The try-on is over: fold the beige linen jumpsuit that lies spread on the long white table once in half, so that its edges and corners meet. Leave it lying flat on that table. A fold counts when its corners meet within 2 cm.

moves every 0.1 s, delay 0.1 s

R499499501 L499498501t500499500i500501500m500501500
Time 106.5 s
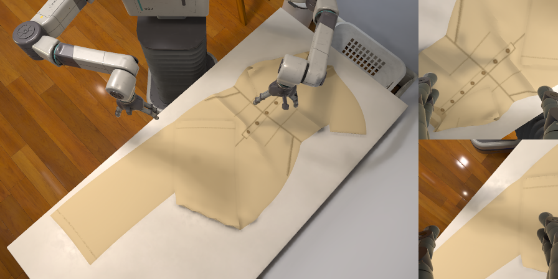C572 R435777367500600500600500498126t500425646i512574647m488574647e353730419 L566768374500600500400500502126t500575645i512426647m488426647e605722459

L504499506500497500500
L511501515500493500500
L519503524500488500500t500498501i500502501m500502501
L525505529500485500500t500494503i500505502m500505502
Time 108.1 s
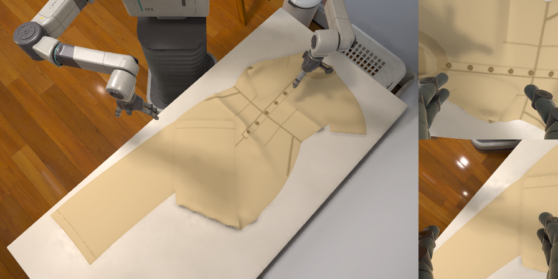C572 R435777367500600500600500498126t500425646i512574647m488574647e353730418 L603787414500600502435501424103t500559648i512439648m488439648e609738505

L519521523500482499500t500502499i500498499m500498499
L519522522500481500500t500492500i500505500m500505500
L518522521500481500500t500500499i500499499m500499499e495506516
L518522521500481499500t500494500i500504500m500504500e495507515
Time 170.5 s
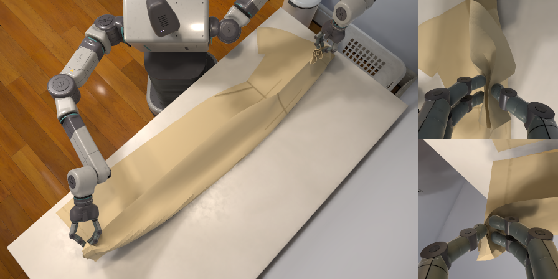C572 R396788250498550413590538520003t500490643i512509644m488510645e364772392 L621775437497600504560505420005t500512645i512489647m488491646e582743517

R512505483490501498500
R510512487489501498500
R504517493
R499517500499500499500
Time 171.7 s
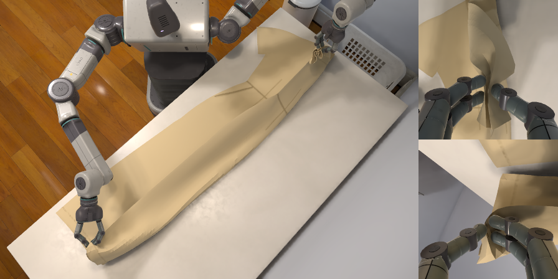C572 R392803252496544410590541516003t500490643i512509644m488510645e359780393 L621775438497600504560505420005t500512645i512489647m488491646e582743517

R480506520496500504500
R479505520495500504500
R479504520495501503500
R479504521494501503500
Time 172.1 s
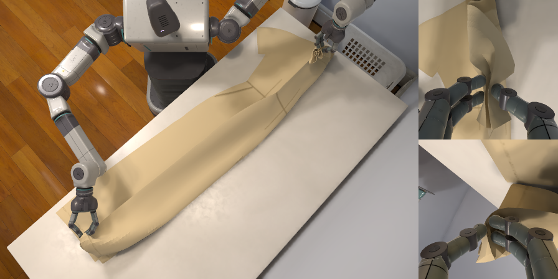C572 R384805260493539408588547513003t500490644i512509644m488510645e347783400 L621775438497600504560505420004t500512645i512489647m488491646e582743517

R479502520494501504500
R480502519495501504500 Lt500488495i500509496m500508497
R487499513 Lt500489495m500507497
Lt500487494i500510496m500508497
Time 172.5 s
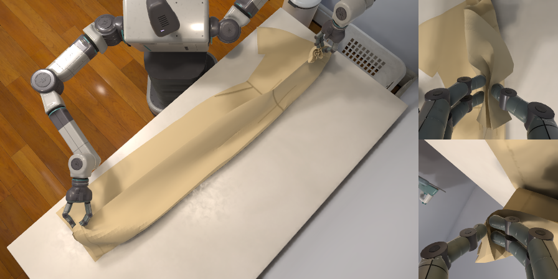C572 R376807268490532406585552508003t500490644i512509644m488510645e338787408 L621775438497600504560505420004t500512645i512489647m488491646e582743517

R498498501499500500500 Lt500485493i500512495m500510496
Lt500483491i500513494m500511495
Lt500481490i500515493m500513494
Lt500479489i500516492m500514493
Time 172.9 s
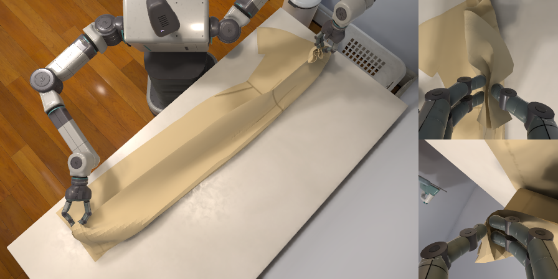C572 R376807269490531406585552508003t500490644i512509644m488510645e336787409 L621775437497600504560505420004t500511645i512489646m488491645e582743517

Lm500514494
Li500516493
hold
hold
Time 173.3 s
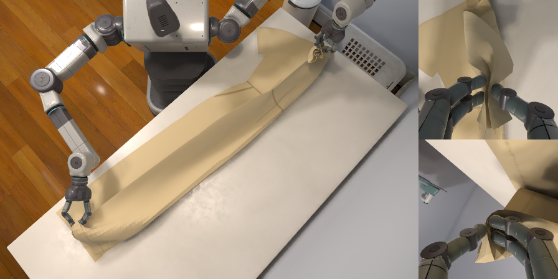C572 R376807269490531406585552508003t500490644i512509644m488510645e336787409 L621775438497600504560505420003t500511645i512490646m488491645e582743517

hold
hold
hold
hold
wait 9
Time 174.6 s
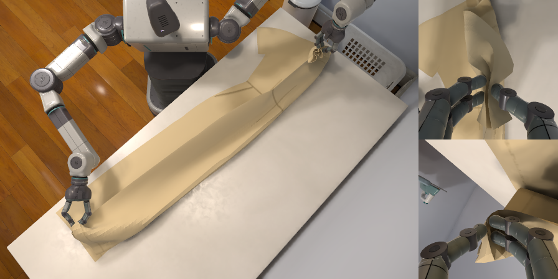C572 R376807269490531406585552508003t500490644i512509644m488510645e336787409 L621775438497600504560505420003t500511645i512490646m488491645e582743517

hold
hold
hold
hold
hold
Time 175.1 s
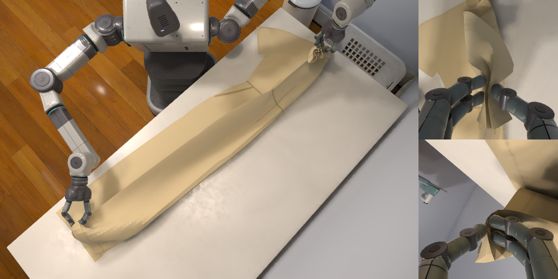C572 R376807269490531406585552508003t500490644i512509644m488510645e336787409 L621775438497600504560505420003t500511645i512490646m488491645e582743517

hold
hold
hold
hold
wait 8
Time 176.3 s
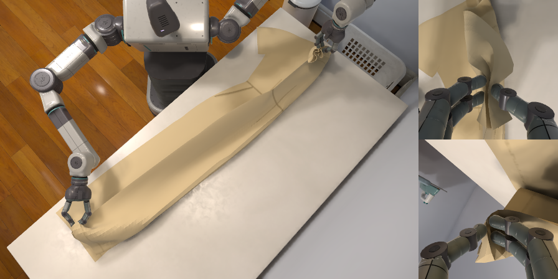C572 R376807269490531406585552508003t500490644i512509644m488510645e336787409 L621775438497600504560505420003t500511645i512490646m488491645e582743517

hold
hold
hold
hold
hold
